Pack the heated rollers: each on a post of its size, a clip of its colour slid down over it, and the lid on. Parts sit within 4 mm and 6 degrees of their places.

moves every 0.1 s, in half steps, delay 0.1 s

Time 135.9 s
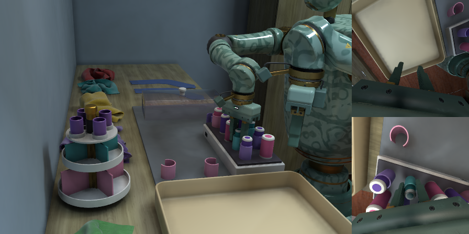C521 R555617500500600500433500574036e544555571 L571580422500600500540500592037e638549410

R500498500
R500486500
R502490502
hold
hold
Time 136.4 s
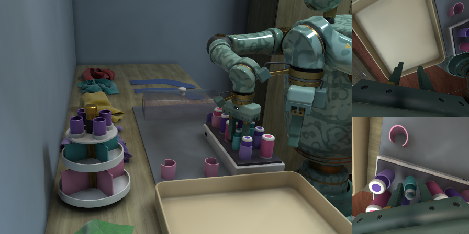C521 R555617500500600500433500574037e544555571 L571580422500600500540500592037e638549410

hold
hold
R500468502
R500434502
R499414506
R499412518
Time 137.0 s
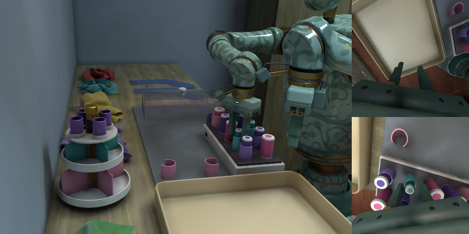C521 R555608500500600500433500574037e544547572 L570580422500600500540500592037e638549410

R494422546
R488442573502502498505
R484464596e475480592
R484482606500502500509
R482498609500504500500
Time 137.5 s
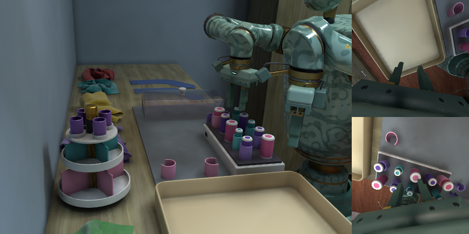C521 R552592516500600499434501575037e539538591 L571580422500600500540500592037e638549410

R483506611502504500510
R483516613
R484522608502502500500e503522609
R484528608502504500500e510530606
R484534604502504500500e518534604
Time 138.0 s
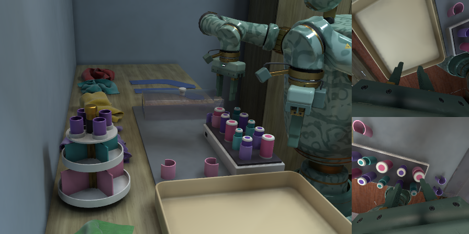C521 R548595545499600499436500577049e539542620 L571580422500600500540500592037e638549410

R485542602502504500500
R485550600
R485560592502502500500
R486566584502502500500
R491566565
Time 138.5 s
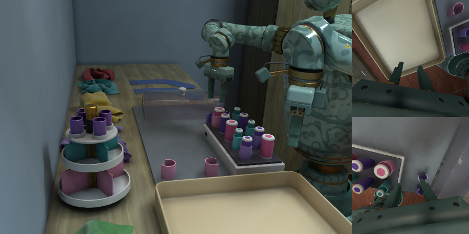C521 R544608570500600499438500578049e548553645 L571580422500600500540500592037e638549410

R494560546500502500500
R498538525
R499514508
hold
hold
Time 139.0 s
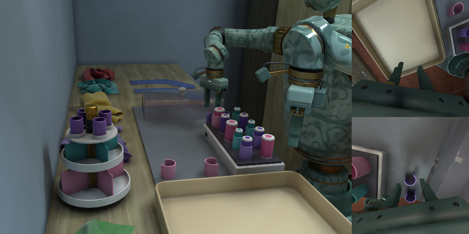C521 R543619579500600499439500579049e552558650 L571580422500600500540500592037e638549410

R500522500
R500546500500498500500
R502550500
R502536500
R502522500
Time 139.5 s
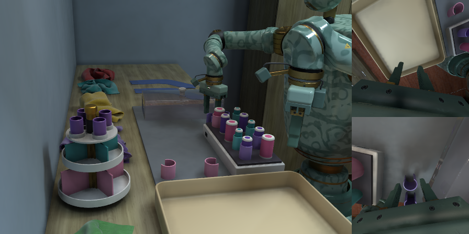C521 R543627579500600500438500579049e552563650 L570580422500600500540500592037e638549410

R500514500500500500475
hold
hold
hold
R502494500
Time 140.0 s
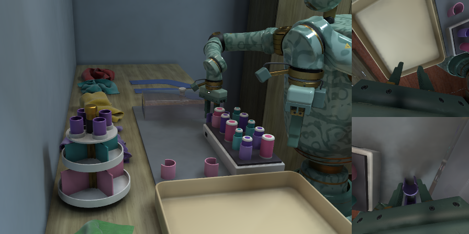C521 R542629579500600500438500579035e552564649 L570580422500600500540500592037e638549410

R502470500500494500500
R502442498500484500500
R503432491500462500500
R502436486500444500500
R503446479502436500500
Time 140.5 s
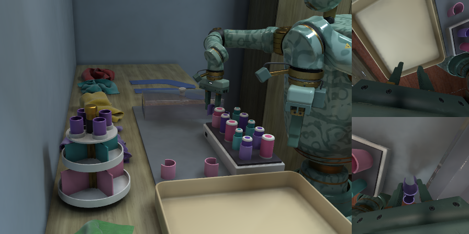C521 R543617577500600499421500561035e551558649 L571580422500600500540500592037e638549410

R504450475502434500500
R505456473500434500500
R505460469500434500500
R506466466500434500500
R506468464500434500500
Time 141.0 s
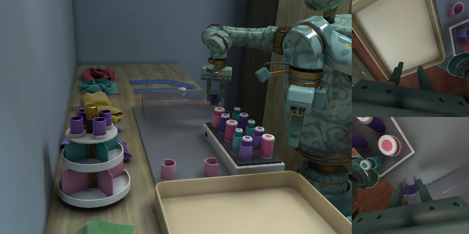C521 R544605569500600500400500504035e546553641 L571580422500600500540500592037e638549410

R506470464500434500500e481502463
R506474462500436500500
R505476461498434500500
R505478461498434500500
R507480460500434500500
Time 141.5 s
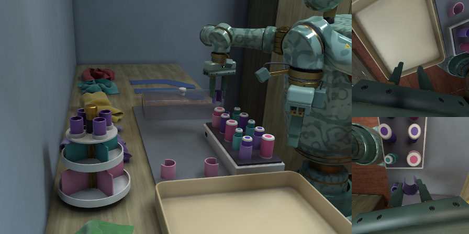C521 R545599559501600500416500446035e541554630 L570580422500600500540500592037e638549410

R507482458500436502500
R507484456500434502500
R506488454500434500500e487518449
R508490452500434500500e489524447
R508494450498434500500
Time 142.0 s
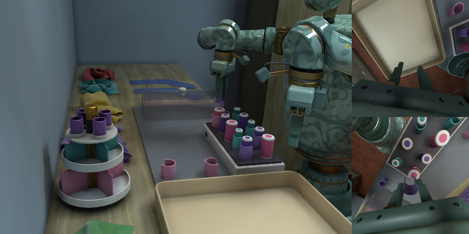C521 R547595547500600501462501408035e538556616 L570580422500600500540500592037e638549410

R509496446498434500500
R509502446500436500500
R509510446500440502500
R508516452498446500500e504522451
R507510470498466500500
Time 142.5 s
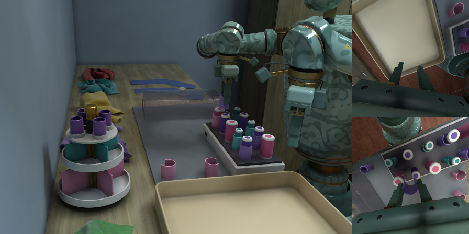C521 R548596533500600501517501401035e537562601 L570580422500600500540500592037e638549410

R502504489
hold
hold
hold
hold
R502512500
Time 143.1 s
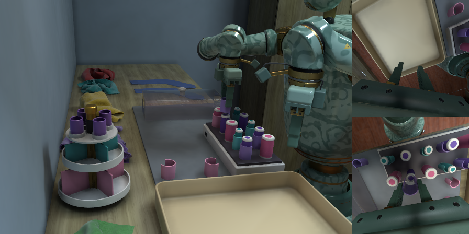C521 R549597531500600500522500402035e537562600 L571580422500600500540500592037e638549410

R504528497
R504542497500498500500
R502550500
R502564502
R500578500
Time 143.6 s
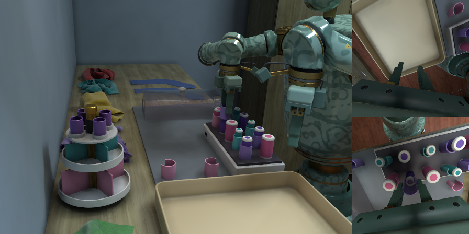C521 R549605531500600500523500403035e539571600 L571580422500600500540500592037e638549410

R502572502
R502556502e519554503
R502536502
R500518502500500500510
R500506502
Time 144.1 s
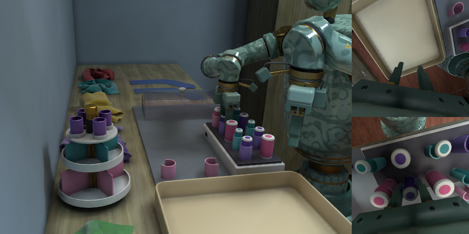C521 R549617531500600500523500403035e542580600 L571580422500600500540500592037e638549410

R500498502
R502488500
hold
hold
hold
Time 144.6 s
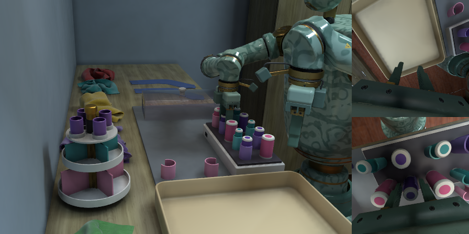C521 R549617531500600500523500403045e542580600 L571580422500600500540500592037e638549410

hold
hold
R500464502 L488506522500496500500
R498430502 L473516545500492500504
R496406513 L461526566500486500500
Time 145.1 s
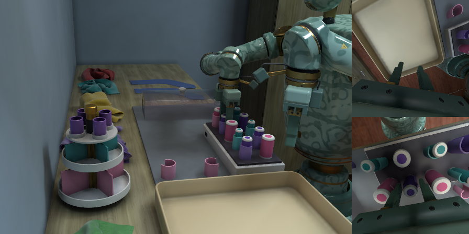C521 R549610531500600500523500403045e540573600 L568581427500600500538500593041e635549411

R495400527e481416520 L456536575500482500507
R487408553e488426547 L455542579500480500500
R479424577e496432572 L453544581500480500507
R474442594e505442597 L453544581500478502500
R473454602e516446603 L453546579500478502503
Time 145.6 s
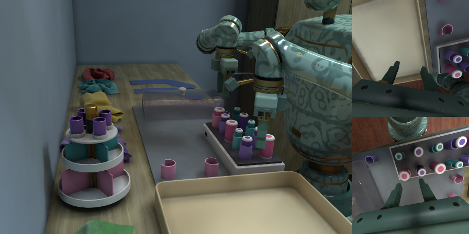C521 R545588546500600499523500403045e537554615 L556592447501600499520501598055e619552415

R472466606 L454548577502476502500
R470472609 L454548577502476502500
R470480611e542480604 L456552575500478502500
R470484611 L456554575500480502500
R470488611 L458554572500480500500
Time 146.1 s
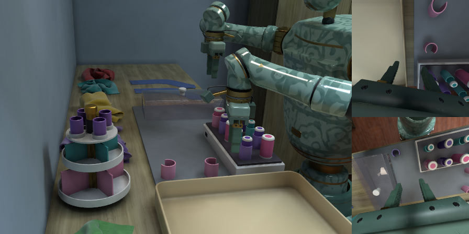C521 R537582574500600499523499403045e547548643 L544606467500600500500500600058e602558424

R471490613e559494585 L459556570500480500500
R469494613e562496579 L464554559500484502500
R470496609e560502567 L473544545500488502500
R474496596 L486526525
R477498581 L495510509
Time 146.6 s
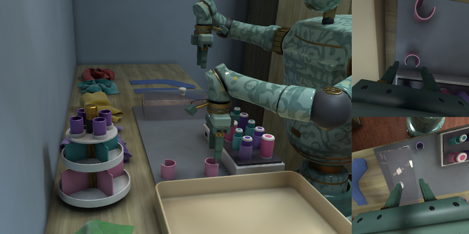C521 R530580602501600499523499403045e562548662 L536618481501600499487501599058e591564435

R488498547
R497500517
hold
hold
L500522498
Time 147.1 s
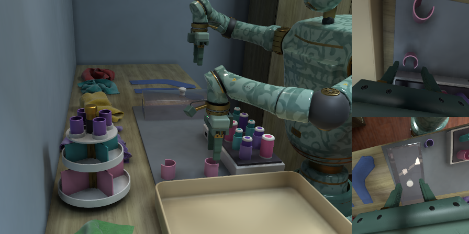C521 R528580608500600500523500403045e566549665 L536618481500600500487500599058e591564435

L498546498500498500500
L498550498
L500538500
L502524500
L502514500
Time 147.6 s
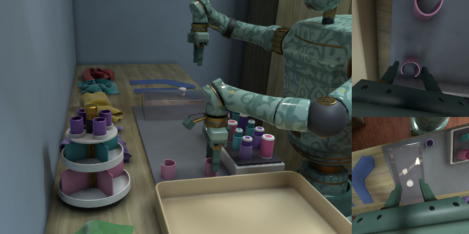C521 R528580608500600500523500403045e565549665 L535629480501600500486500599058e592570436

hold
hold
hold
L500498500500500502474
hold
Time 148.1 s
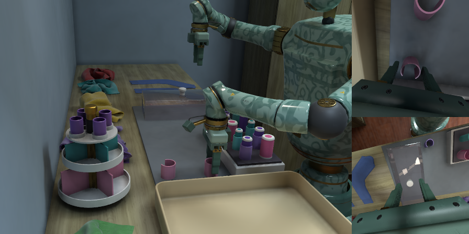C521 R528580608500600500523500403045e565549665 L535629480500600500486500599043e592571436

L502500500500500500500
hold
L502484500
L502454500
L504426501
L513408504500498500500
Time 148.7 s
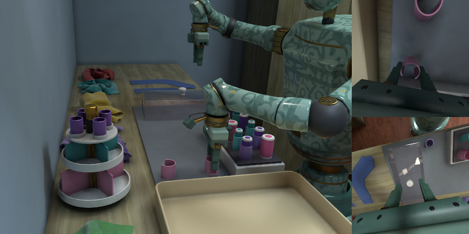C521 R528580608500600500523500403045e565549665 L535623480500600500486500599043e592566434

L525406506500496500500
L536410508500496500500
L551418512502496498500
L567428515502496498500
L580444517500496498500
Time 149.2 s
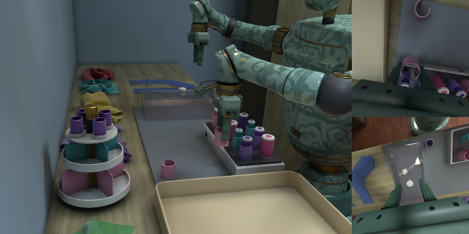C521 R528580608500600500523500403045e565549665 L544601482499600500483500599043e596550429

L588460517500496498500
L593478518500494498500
L597494522e531486478
L591510521502496498500e525502481
L576520515
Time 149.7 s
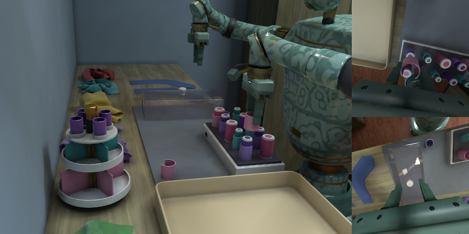C521 R528580608500600500523500403045e565549665 L568594487499600499479500598043e604544424

L550520510
L523510506
hold
hold
L502500500
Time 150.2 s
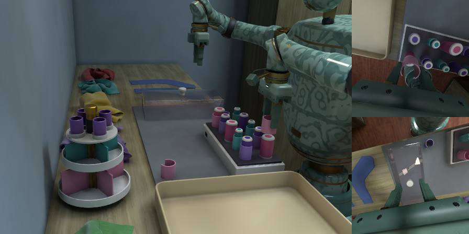C521 R528580608500600500523500403045e565549665 L576597489500600500478500598043e605545422

L502508500
L502522498500498500500
L502536498
L502546498
L502556500
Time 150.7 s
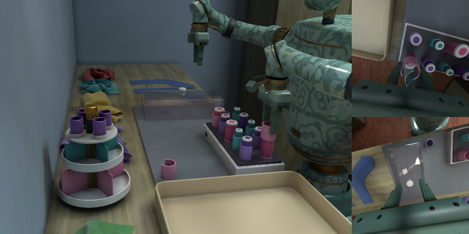C521 R528580608500600500523500403045e565549665 L577603489501600500477500597043e605549422

L500574500
L500580498500500500500
L500572498
L500550500
L500530498e502528502
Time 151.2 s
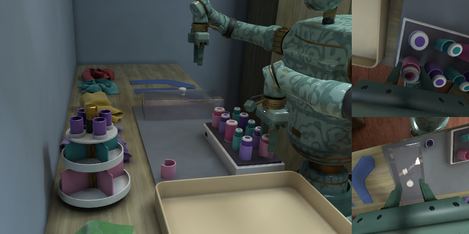C521 R528580608500600500523500403045e565549665 L577617489500600500477500597043e606559422

L500514498500500500510
L500506498
R500498498 L500496500
hold
hold
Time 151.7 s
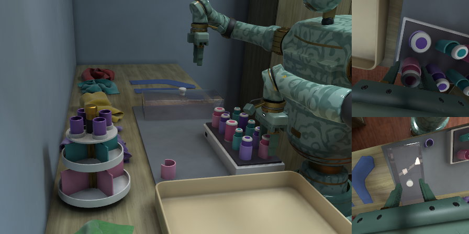C521 R528580608500600500523500403045e565549665 L577617488500600500477500597053e606560422

L500498500
hold
hold
hold
L500468500
L498438500
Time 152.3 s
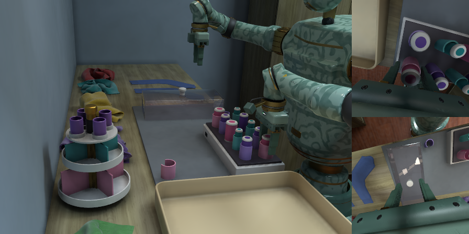C521 R528580608500600500523500403045e565549665 L577617488500600500477500597053e606558422

L490426500500502500500
L475438496500506500500
L443460490500512500500
L414482484500516500503
L401500481498518500500e466520524
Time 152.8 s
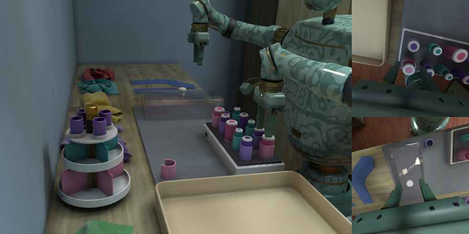C521 R528580608500600500523500403045e565549665 L568602487500600500483500599054e602550424

L399512481498520500500
L397520481500522500500
L397524481500524500500
L399526481498524502500
L399528481498524502503
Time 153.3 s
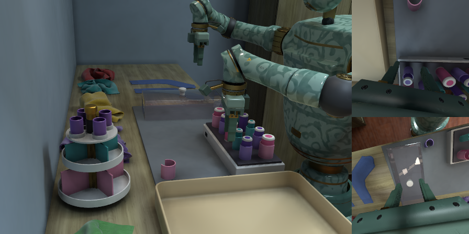C521 R528580608500600500523500403045e565549665 L541606482501600500503500600056e592557433

L399530481498524502500
L399534481500524502500
L402534483500522502500
L404536482498520502500
L416534486498516502500
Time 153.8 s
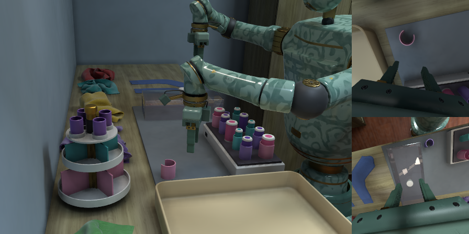C521 R528580608500600500523500403045e565549665 L514614478501600501524499597059e579563451

L431528488498512502500
L460516493
L487506496
hold
hold
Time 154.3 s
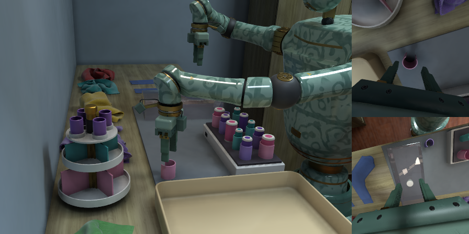C521 R528580608500600500523500403045e565549665 L503618476501600500530499595059e574564463

L498524500498502502500
L496546501
L498548500500502500500
L498536500
L500524500
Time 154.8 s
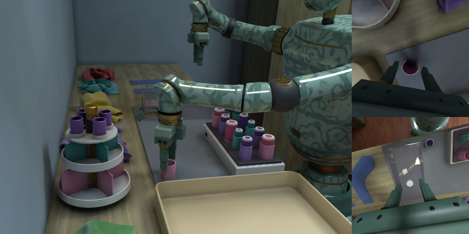C521 R528580608500600500523500403045e565549665 L502627476500600500532500595059e574568466

L502514500500500500473
hold
L500500500
hold
L502496502500502500500
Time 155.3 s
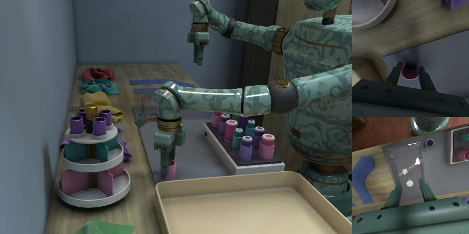C521 R528580608500600500523500403045e565549665 L502629476500600500532500595043e574568467

L507470505500516500500
L514442512500532500500
L526434520500548500500
L537440528500562500500
L542450533500568500500
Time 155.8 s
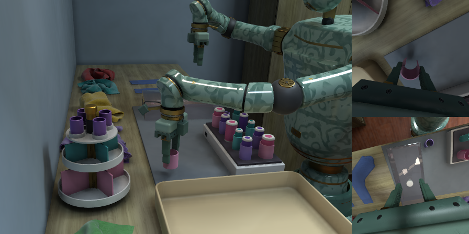C521 R528580608500600500523500403045e565549665 L506619479500600500555500583043e576566458

L545456535500570498500
L547462535500570498500
L545466535502570498500
L545470535502570498500
L545472537500570498500
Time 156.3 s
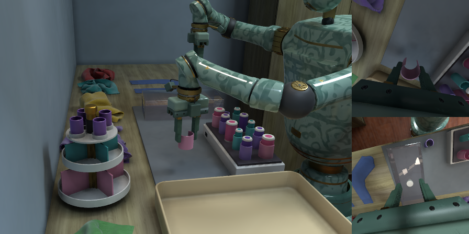C521 R528580608500600500523500403045e565549665 L517608488499600500594501534043e580565451

L547476535500570498500
L545478535500568498500
L545478537500568498500
L547480537500568498500
L547482537500568500500
